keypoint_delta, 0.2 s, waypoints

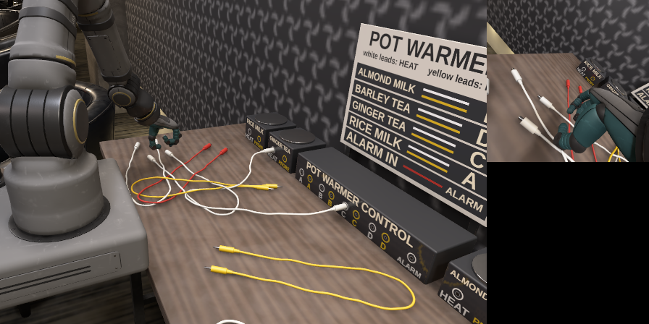R -187 435 934, -6 99 9, 81 0 59, 11, tips 14 22 90, 15 57 92, 5 36 62. Base. Camera 1301, 2 45 90, 100 -5 0

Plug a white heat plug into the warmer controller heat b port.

R500500499496499498504499504t500500500m500500500 B485509499
